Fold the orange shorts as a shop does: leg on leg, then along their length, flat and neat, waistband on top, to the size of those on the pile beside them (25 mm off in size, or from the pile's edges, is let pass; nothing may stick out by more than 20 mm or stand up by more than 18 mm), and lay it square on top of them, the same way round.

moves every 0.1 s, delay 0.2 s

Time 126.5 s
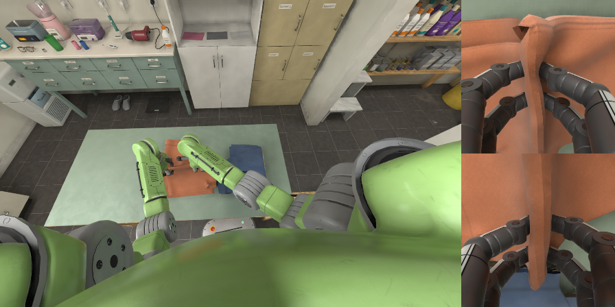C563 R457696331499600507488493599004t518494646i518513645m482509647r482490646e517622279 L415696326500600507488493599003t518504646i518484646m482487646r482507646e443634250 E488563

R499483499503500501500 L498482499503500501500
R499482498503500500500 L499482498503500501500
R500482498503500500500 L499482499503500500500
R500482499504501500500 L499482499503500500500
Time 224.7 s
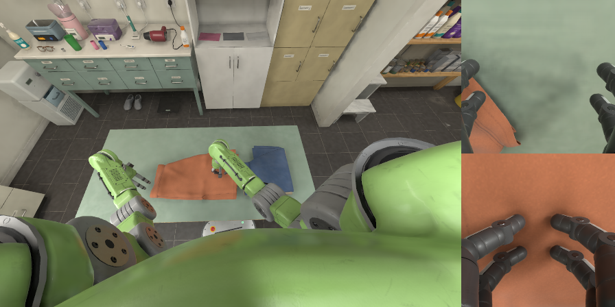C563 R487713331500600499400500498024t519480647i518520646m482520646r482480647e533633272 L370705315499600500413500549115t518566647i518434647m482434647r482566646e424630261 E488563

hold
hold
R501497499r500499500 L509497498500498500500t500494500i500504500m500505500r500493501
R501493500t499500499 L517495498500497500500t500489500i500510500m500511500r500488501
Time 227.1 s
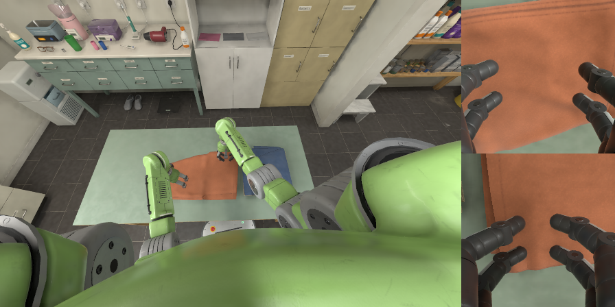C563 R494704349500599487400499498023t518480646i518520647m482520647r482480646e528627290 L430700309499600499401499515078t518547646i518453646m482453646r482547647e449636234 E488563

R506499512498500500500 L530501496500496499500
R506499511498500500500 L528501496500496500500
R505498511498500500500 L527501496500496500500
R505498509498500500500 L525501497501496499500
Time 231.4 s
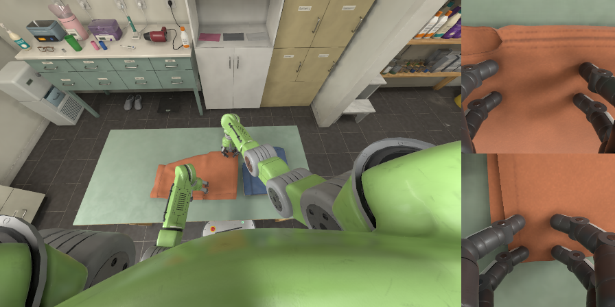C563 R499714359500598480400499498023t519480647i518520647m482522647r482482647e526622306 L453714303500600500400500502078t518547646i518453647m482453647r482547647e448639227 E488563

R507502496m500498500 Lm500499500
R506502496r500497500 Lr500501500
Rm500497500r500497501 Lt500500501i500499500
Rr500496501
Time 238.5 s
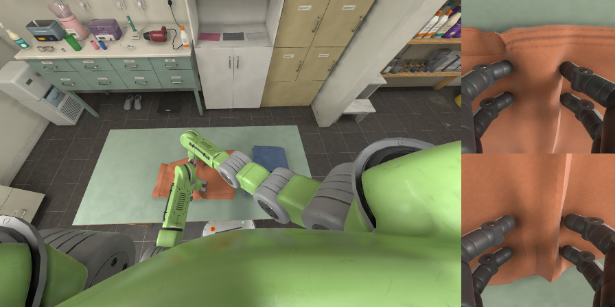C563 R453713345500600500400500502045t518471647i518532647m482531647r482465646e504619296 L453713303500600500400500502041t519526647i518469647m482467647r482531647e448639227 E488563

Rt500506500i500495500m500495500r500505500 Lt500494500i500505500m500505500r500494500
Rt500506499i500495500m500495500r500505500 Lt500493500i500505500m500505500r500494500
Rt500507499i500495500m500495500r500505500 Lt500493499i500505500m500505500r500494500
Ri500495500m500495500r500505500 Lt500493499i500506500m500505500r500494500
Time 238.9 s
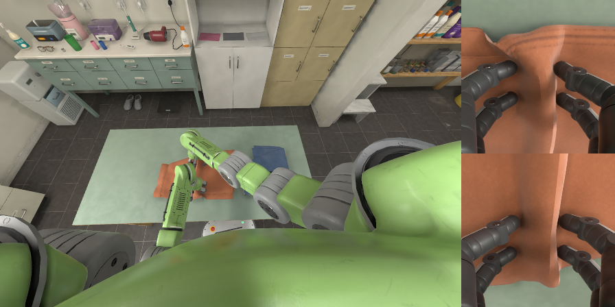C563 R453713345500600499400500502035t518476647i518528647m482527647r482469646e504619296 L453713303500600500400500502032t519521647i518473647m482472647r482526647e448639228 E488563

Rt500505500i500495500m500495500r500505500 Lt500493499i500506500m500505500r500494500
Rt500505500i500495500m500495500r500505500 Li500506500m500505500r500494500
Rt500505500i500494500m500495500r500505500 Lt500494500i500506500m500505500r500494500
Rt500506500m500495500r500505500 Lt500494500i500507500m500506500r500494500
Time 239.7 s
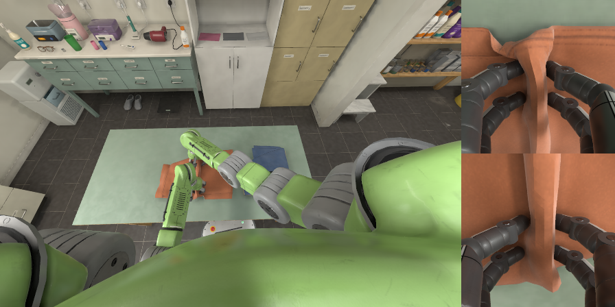C563 R453713345499600499400499502018t518485648i518519647m482519647r482478647e504619296 L453713304500600500400500502015t518511648i518480648m482480647r482515647e448639228 E488563

Rt500506500i500493500m500494500r500505500 Li500503499r500494500
Rt500502499i500493499m500494499r500505500 Lm500505500r500494500
Ri500497499m500493499r500506500 Lm500507499r500492499
Rm500493499r500506499 Lm500507499r500491498
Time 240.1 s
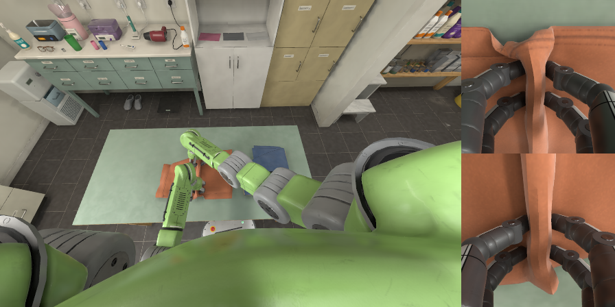C563 R453713345499600499400499502011t518489648i518516648m482515647r482482647e504619296 L453713304500600500400500502012t518510648i518482648m482484647r482511648e448639228 E488563

Rm500498499r500507499 Lm500507499r500496498
Rt500507497i500489496m500491496r500510496 Lt500493497i500509497m500509496r500489495
Rt500518492i500474488m500475488r500525488 Lt500482492i500525489m500524488r500473486
Rt500527485i500462477m500462477r500537478 Lt500473484i500538478m500537477r500461474
Rt500528483i500461474m500461474r500538476 Lt500472482i500539475m500539473r500458469
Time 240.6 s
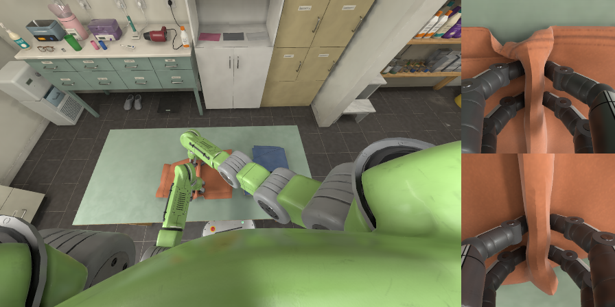C563 R453713345499600500400499502006t518491646i518513646m482512646r482486646e504620296 L453713304500600500400500502006t518507646i518485646m482488646r482508647e448639228 E488563

Ri500462475m500463475r500536477 Li500538476m500539474r500459470
Rr500535478 Lt500474483i500537477
hold
hold
Rm500463476
hold
hold
hold
hold
hold
hold
hold
hold
hold
hold
hold
hold
hold
Rt501526484
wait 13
R503499499 L501498498
R503495499 L501494498
R503492499 L501491498
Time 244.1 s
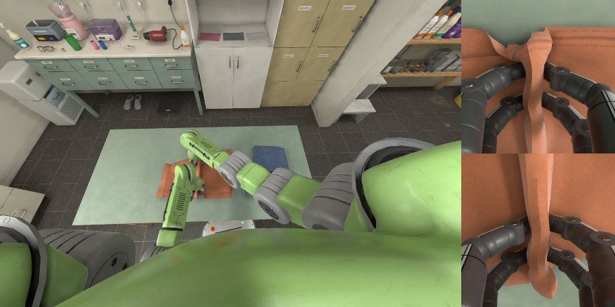C563 R453713345499600500400499502004t518492646i518512646m482510645r482489645e505620296 L453713304500600500400500502003t518506646i518486645m482488646r482506647e448639228 E488563

R502489499 L501489498
R501487499 L501487498
R501486499 L501487498
R501486500 L501487499
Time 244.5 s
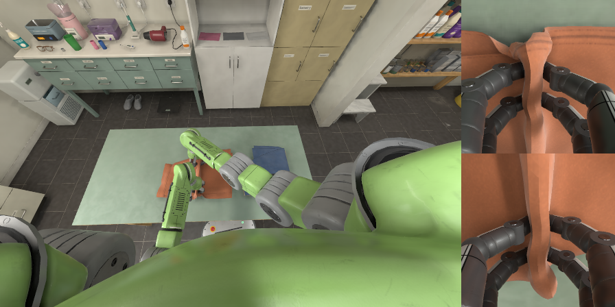C563 R454711344500600499400500502004t518492646i518512646m482510645r482489645e506620294 L453710303500600500400500502003t518506646i518486645m482488646r482506647e448638226 E488563

R501485500 L501486499
R500485500 L501485499
R500484500 L501484499
R501483500 L501484499499500499500
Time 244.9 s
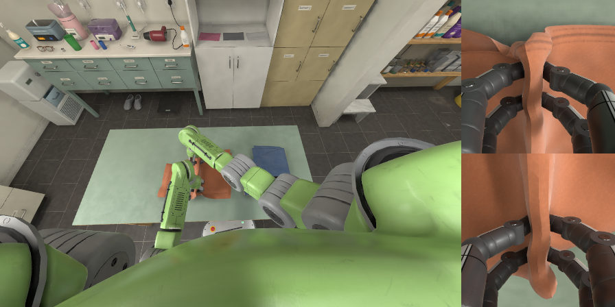C563 R454704344499600499400500502004t518492646i518512646m482510645r482489645e508620293 L453704303500600500400500502003t518506646i518486645m482488646r482506647e448637226 E488563

R501482500 L501484500499500498500
R501482501 L500483500500500498500e501493503
R500482501500499500500e500498500 L500483500500500497500
R500481501 L500483500500500497500
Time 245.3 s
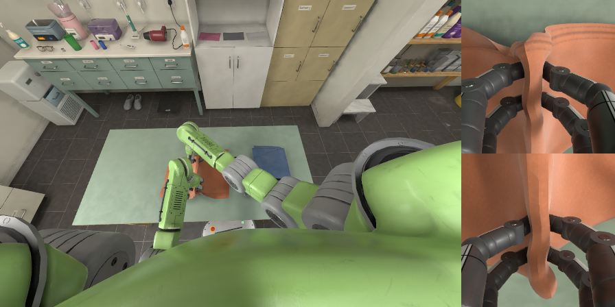C563 R454699344500600499400500502004t518492646i518512646m482510645r482489645e508619292 L453698303501600500400501502003t518506646i518486645m482488646r482506647e448636226 E488563

R501482501 L500483500499500496500
R501481502 L501481501499500496500
R501482502 L501482501500500496500
R500481502 L501482501500500496500
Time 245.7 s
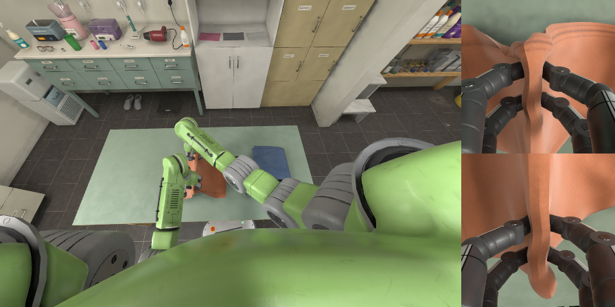C563 R454692345499600499400499501004t518492646i518512646m482510645r482489645e509619292 L453691304506600500400506502003t518506645i518486645m482488646r482506647e449634227 E488563

R500481501 L500482500500499495500
R501481501 L500483500499499495500
R501482501 L500483500499500496500
R501482501 L501483500500500496500r500460471
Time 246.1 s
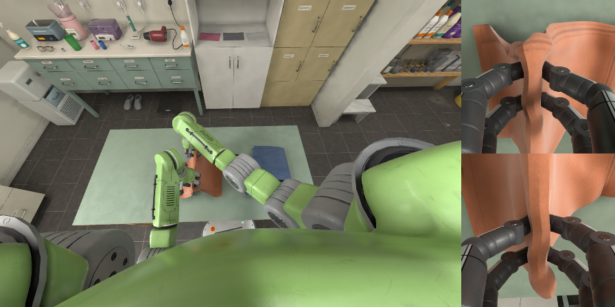C563 R454684346499600499400499501004t518492646i518512646m482510645r482489645e509616292 L453683304513599500401513501003t518505645i518486645m482488646r482506647e449632228 E488563

R501483501 L501483500500500496500
R501483501 L501484500500500496500
R502483501500499500500 L501485500499500496500
R502484501 L502485500499500496500
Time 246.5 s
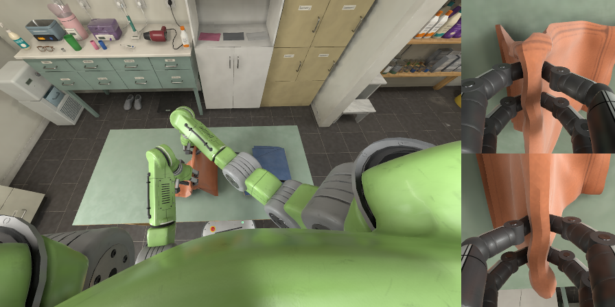C563 R454678346499600499400499501004t518492646i518512646m482510645r482489645e509615292 L453677305518598500402518501003t518505645i518486645m482488646r482506647e450631230 E488563

R502485501 L501485500500500496500
R501485501 L501486500500500496500
R502486501 L502487500500500496500
R502487501 L502488500500500496500
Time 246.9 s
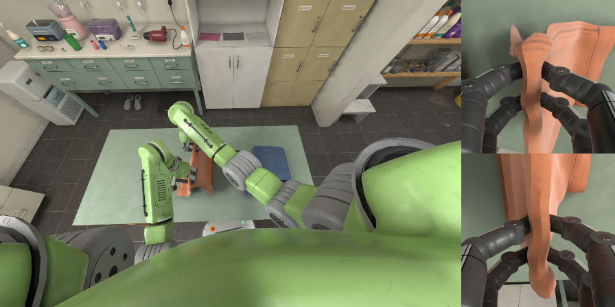C563 R454671347499600499400499500004t518492646i518512646m482510645r482489645e509612292 L453670305524597500403524501003t518505645i518486645m482488646r482506647e450628232 E488563

R502488501 L501489500500500496500
R502488501 L501489500499500496500
R502488501 L501490500499500497500
R502490501 L501491499500500497500
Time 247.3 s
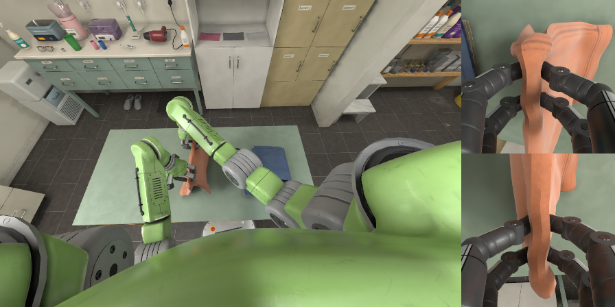C563 R454666347499600499400499500004t518492646i518512646m482510645r482489645e509610293 L453666306530595500405530501003t518505645i518486646m482488646r482506647e449626233 E488563

R501491501 L502492499500500497500
R502494500 L502494499
hold
Lt500475484
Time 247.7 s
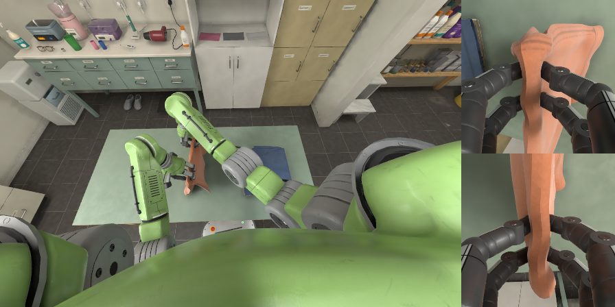C563 R454663348500600499400500500004t518492646i518512646m482510645r482489645e509608293 L454663306533594500406533501003t518505645i518486646m482488646r482506647e449625234 E488563

hold
hold
hold
hold
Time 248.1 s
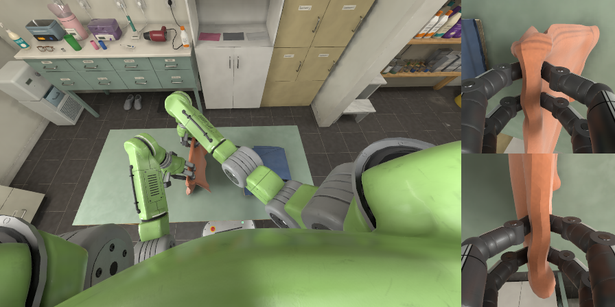C563 R454662348500600499400500500004t518492646i518512646m482510645r482489645e509608293 L454662306534594499406534501003t518505645i518486646m482488646r482506647e449624234 E488563

hold
hold
R503501500 L503502499500500501500
R506503500 L506503499500499503500
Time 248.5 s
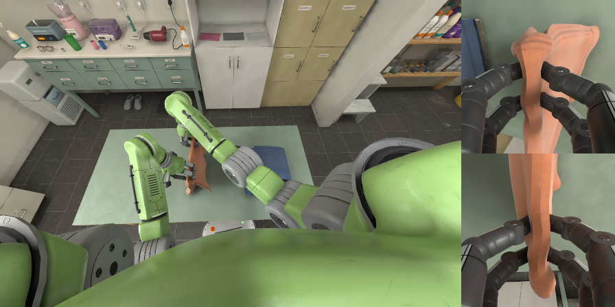C563 R454662348500600499400500500004t518492646i518512646m482510645r482489645e509608293 L454662306534594499406534501003t518505645i518486646m482488646r482506647e449624234 E488563

R508504501 L509504499500499504500
R509504501 L511504500500500504500
R510504501 L511506500500500504500
R511505501501499501500 L511505500500500504500
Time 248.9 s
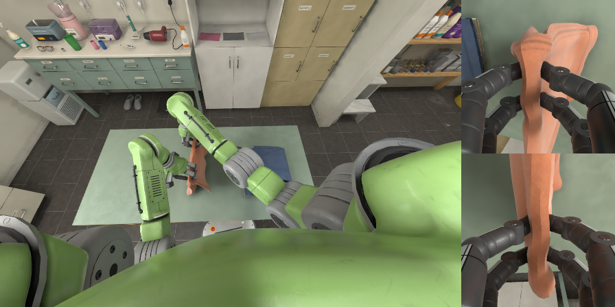C563 R456664348500600499400500500004t518492646i518512646m482510645r482489645e510609293 L455663306531595500405531500003t518505645i518486646m482488646r482506647e449626234 E488563

R512505501 L512506500500500504500
R513505501500500501500 L514506500500500504500e499503499
R513505501500500502500 L515506500500500504500e499502499
R514506500 L515506499500499504500
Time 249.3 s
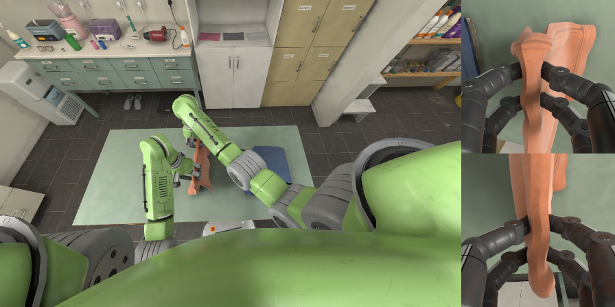C563 R460666348499600500400499499004t518492646i518512646m482510645r482489645e513612292 L459666307525597499403525500003t518505645i518486646m482488646r482506647e449628234 E488563

R515506500 L516506499500499504500
R515506501500500502500 L517506500501500504500
R516506501 L517506500500500504500
R517506501500499502500 L518505500500500504500
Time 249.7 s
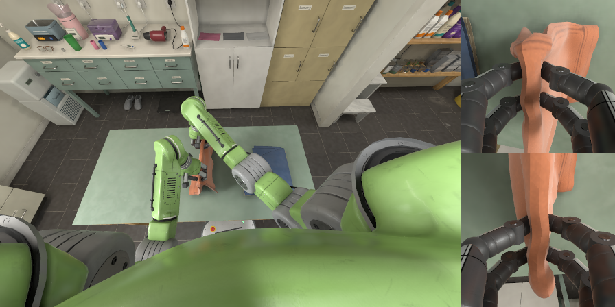C563 R465669349497600499400497499004t518492646i518512646m482510645r482489645e517614290 L465668307519598499402519499003t518505645i518486646m482488646r482506647e449629234 E488563

R517505500500499502500 L518505500500499503500
R518505500500500503500 L519505500500499503500
R518505500 L518505499
R518504500500500502500 L518504499500500501500
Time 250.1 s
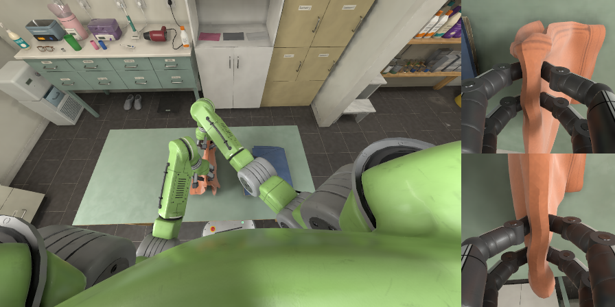C563 R472672349494600499400494498004t518492646i518512646m482510645r482489645e523618287 L472671308513599500401513498003t518505645i518486646m482488646r482506647e449631236 E488563

R517503500 L517504499500500501500
R516503500500500501500 L517504499
R516503500500500501500 L517504499500500501500
R516503499500500501500 L517503499
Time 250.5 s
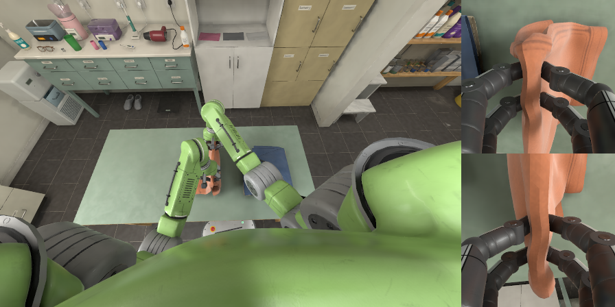C563 R478674350491600499400491498004t518492646i518512646m482510646r482489645e526620286 L478673308511599499401511498003t518505645i518486645m482488646r482506647e449632237 E488563

R515503500500500501500 L516502499
R514502499500500501500 L514502499
R514501499 L513502499
R513501499501500501500 L512501498
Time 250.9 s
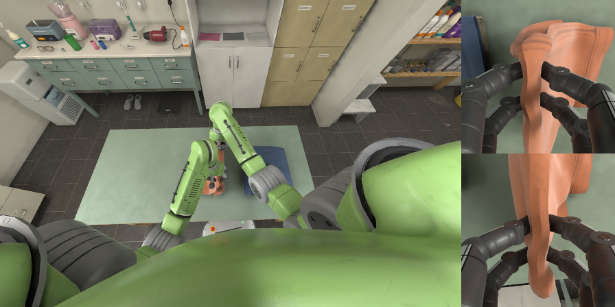C563 R485675350489599499401489498004t518492646i518512646m482510646r482489645e530622283 L485675308510600499400510498003t518505645i518486645m482488646r482506647e450633240 E488563

R511501500 L512501499
R509501499500500501500 L510501499
R505500500 L506500499
hold
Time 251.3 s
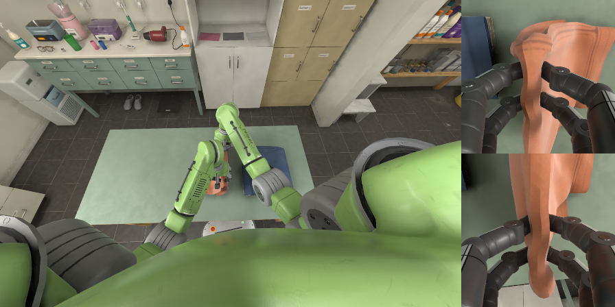C563 R490676350488599500401488498004t518492646i518512646m482510646r482489645e532623281 L490676308510600499401510498003t518505645i518486645m482488646r482506647e451633242 E488563

R500499499
hold
hold
hold
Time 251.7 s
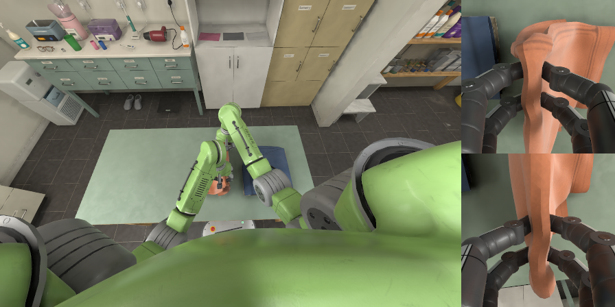C563 R491676350488599499401488498004t518492646i518512646m482510646r482489645e533623281 L491676308510599499401510498003t518505645i518486645m482488646r482506647e452634242 E488563

B500497500
B498487500
B494472500
L504499499500500501500 B491458500
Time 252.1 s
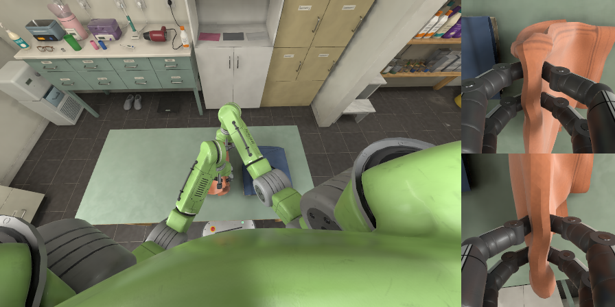C563 R492676350488599499401488498003t518492646i518512646m482510646r482489645e534623281 L492676308511599499401511498003t518505645i518486645m482488646r482506647e453634242 E488563

B489450500
B489447500
B489449500
B491456500
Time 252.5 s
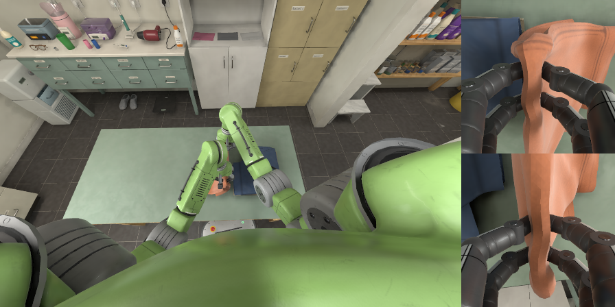C563 R492676350488599499401488498003t518492646i518512646m482510646r482489645e531623281 L492676308510600500400510498003t518505645i518486645m482488646r482506647e450633242 E488563

B494469500
B497485500
hold
hold
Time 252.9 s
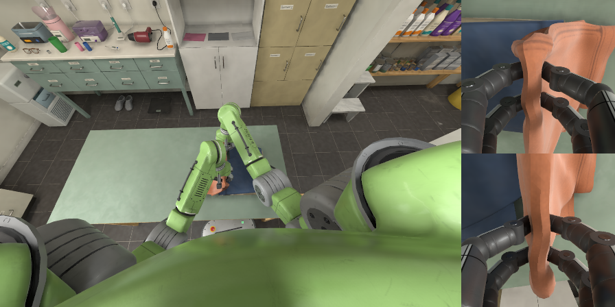C563 R489676350487599499401487498003t518492646i518512646m482510646r482489645e528623281 L489676308509600499400509498003t518505645i518486645m482488646r482506647e447633242 E488563

hold
hold
hold
hold
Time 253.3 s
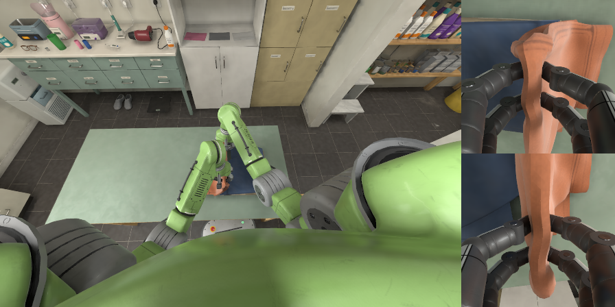C563 R492676350488599499401488498003t518492646i518512646m482510646r482489645e535623281 L492676308510599500401510498003t518505645i518486645m482488646r482506647e453633242 E488563

hold
hold
Rm500463475
hold
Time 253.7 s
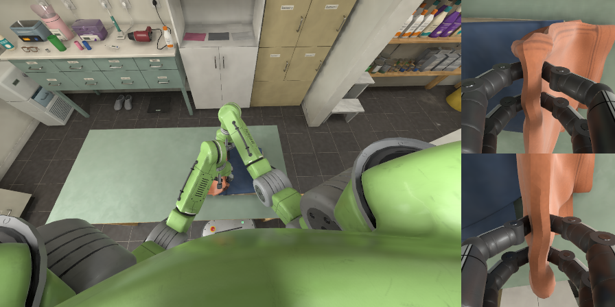C563 R491676350487599499401487498003t518492646i518512646m482510646r482489645e532623281 L491676308510600499400510498003t518505645i518486645m482488646r482506647e451633242 E488563

hold
hold
hold
R504499499500500502500 L504500499
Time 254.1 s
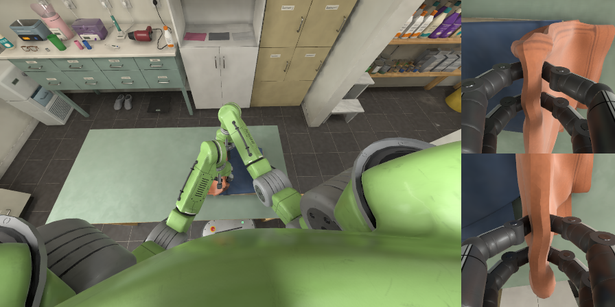C563 R491676350488599499401488498003t518492646i518512646m482510646r482489645e533623281 L491676308510600500401510498003t518505645i518486645m482488646r482506647e452633242 E488563

R507499499500500503500 L506500499
R509500499500500504500 L508499499
R509499500500500505500 L509499499
R510499500500500506500 L510499499
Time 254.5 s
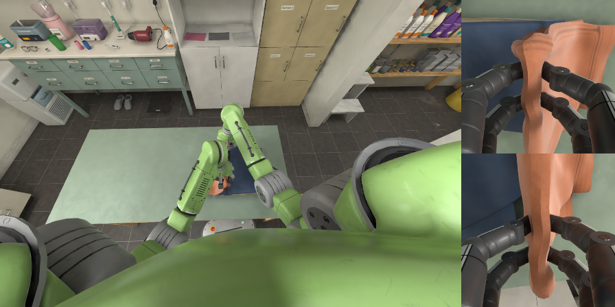C563 R493676350485599499401485498003t518492646i518512646m482510646r482490645e534623280 L493676308510600499400510498003t518505645i518486646m482488646r482506647e452634242 E488563

R511499500500500505500 L510499500
R512499500500500505500 L511499499
R512498500500500506500 L511499499
R513499499500500506500 L512499499
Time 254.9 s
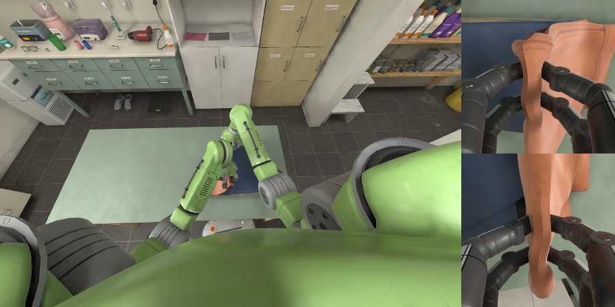C563 R496676350478597499403478498003t518492645i518512646m482510646r482490644e537624279 L496676309510600499400510498003t518505645i518486646m482488646r482506647e453634244 E488563

R513499500501500506500 L512499499
R513499500500500506500 L512499499
R513499500500500507500 L513499499
R514499500500500506500 L513499499
